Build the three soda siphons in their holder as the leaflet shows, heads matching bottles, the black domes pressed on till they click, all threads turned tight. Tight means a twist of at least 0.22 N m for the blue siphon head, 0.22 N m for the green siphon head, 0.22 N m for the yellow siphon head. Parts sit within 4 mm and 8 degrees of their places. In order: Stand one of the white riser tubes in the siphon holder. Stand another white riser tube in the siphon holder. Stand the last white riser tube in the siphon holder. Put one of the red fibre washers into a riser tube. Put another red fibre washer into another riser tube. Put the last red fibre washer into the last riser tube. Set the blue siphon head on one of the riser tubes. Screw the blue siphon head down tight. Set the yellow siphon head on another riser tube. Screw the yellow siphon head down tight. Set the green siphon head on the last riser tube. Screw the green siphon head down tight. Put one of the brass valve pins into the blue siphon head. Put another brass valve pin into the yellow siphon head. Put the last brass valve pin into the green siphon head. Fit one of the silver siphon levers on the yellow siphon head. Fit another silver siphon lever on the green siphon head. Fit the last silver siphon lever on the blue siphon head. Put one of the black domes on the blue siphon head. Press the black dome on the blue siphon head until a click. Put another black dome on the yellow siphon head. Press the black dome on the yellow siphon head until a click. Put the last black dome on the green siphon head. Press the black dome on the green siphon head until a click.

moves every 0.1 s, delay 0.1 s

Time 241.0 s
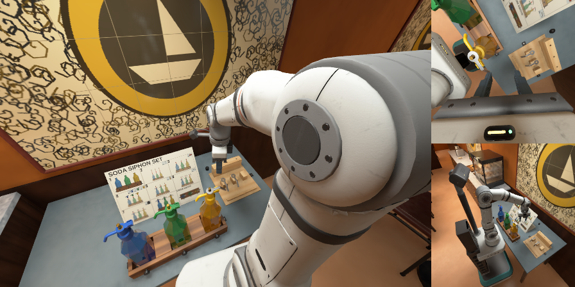C541 R504622354500600500505500600046e527518273

R515540531501519500500
R515540531501520500500
R515540531501520500500
R514540531500520500500
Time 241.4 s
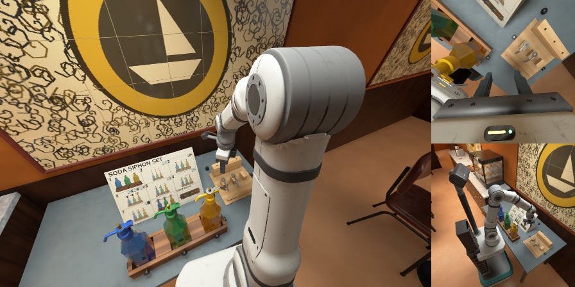C541 R510639367500600500533500594046e523521293

R514540531500520500500
R515540531501519500500
R515540531501519500500
R515539531501520500500
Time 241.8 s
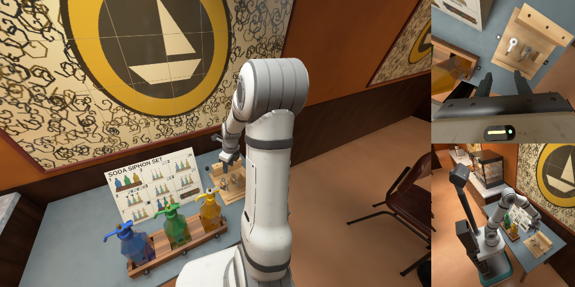C541 R517656380500600500558500581046e523528314

R514540531500520500500
R514540530500519500500
R514539530501519500500
R514538529501519500500
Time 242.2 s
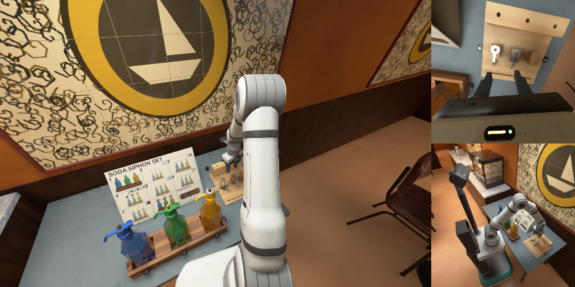C541 R523673393500600499579501561046e525540333

R512536524501516500500
R508533517500511500500
R504527509500506500500
R502521503
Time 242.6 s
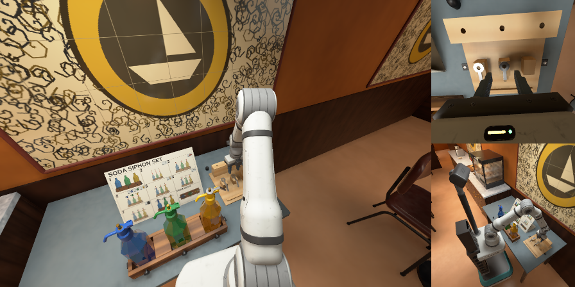C541 R527688402499600499590501544046e527552347

R501513501
R500506500
hold
hold
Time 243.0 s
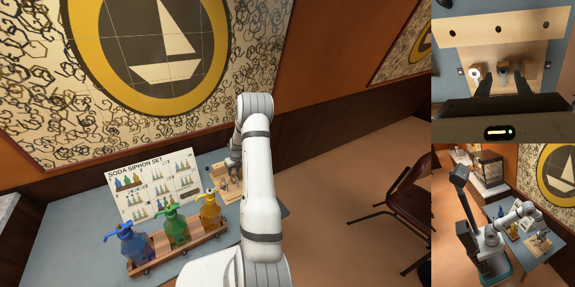C541 R527693402500600500590501543046e528557350

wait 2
R500505500
R500511500
R500515500500501500500
R500516500
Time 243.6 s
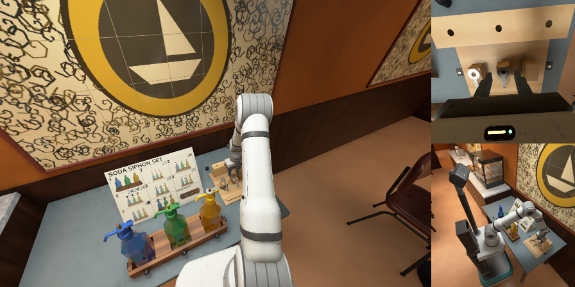C541 R527695402500600500590501543046e527558352

R500510499
hold
R500500500
R500500500501500500472
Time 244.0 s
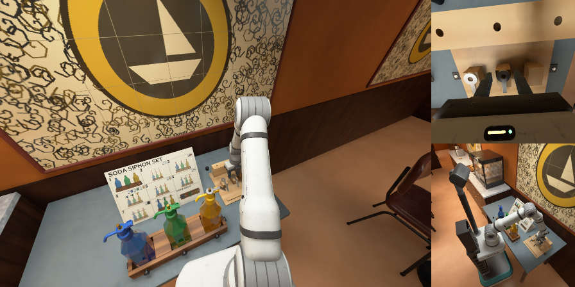C541 R527700402500600500591501542046e527561354

hold
hold
hold
hold
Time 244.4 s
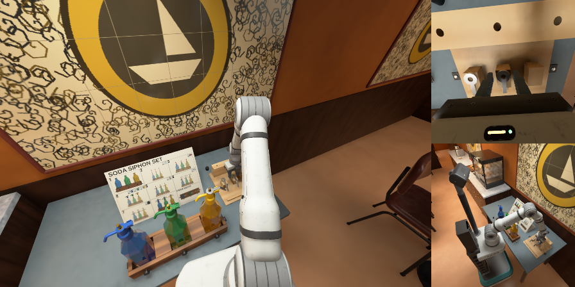C541 R527700402500600501591500542037e527561354

hold
hold
hold
R501493500
R500485499
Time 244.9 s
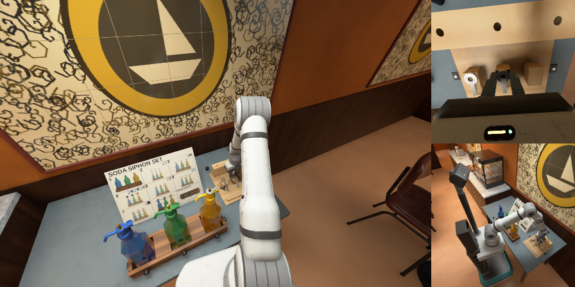C541 R527700402500600500591500542027e527561354

R497475497500499500500
R493468494500497499500
R485465488499493499500
R477465481499488500500
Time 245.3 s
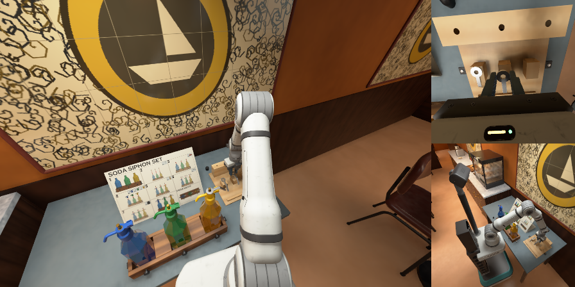C541 R526690401500600501590500544027e527554348

R472465476500485500500
R469464474500484500500
R468464473500484500500
R468464473499484500500
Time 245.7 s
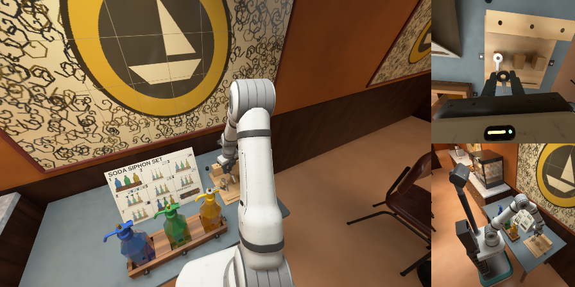C541 R515676392500600501579499561027e521542336

R468464473499484500500
R468464473499483500500
R468464473500483501500
R468464473500484501500
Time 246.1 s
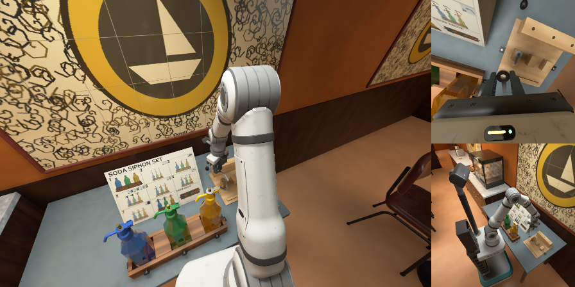C541 R501660380501600500563499578027e516532320

R468464473499484500500
R468464473499484500500
R468464473500484500500
R468464473500484500500
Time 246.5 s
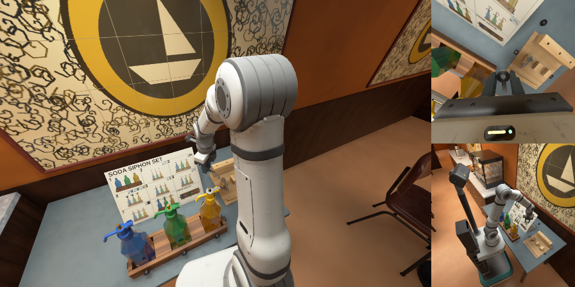C541 R488645369500600500542500591027e514525304

R468464473499484500500
R468464474499484500500
R469464474500484501500
R469465472500483501500
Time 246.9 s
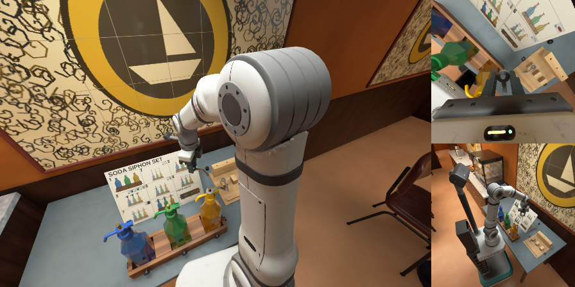C541 R475630357501600500520500598027e516521290

R472470469499483500500
R476478465499483500500
R483489459500483500500
R489498454500484500500
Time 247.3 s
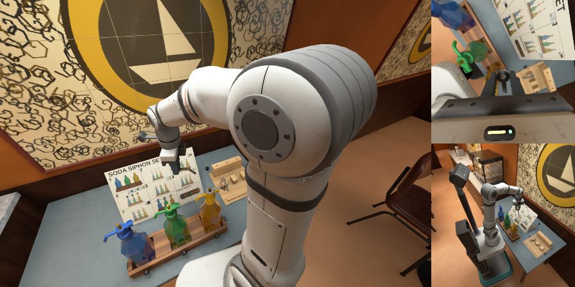C541 R463618344500600500495500600027e519519281

R495506453499485500500
R498511456499486500500
R500515464499488500500
R500517473499491500500
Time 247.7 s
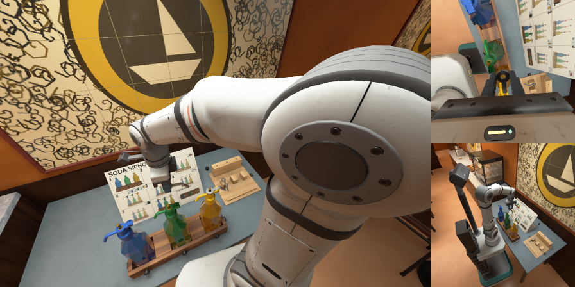C541 R460619325500600501473500596027e525518273

R500517485499495501500
R500516493
R500510498500500500500
R500505500
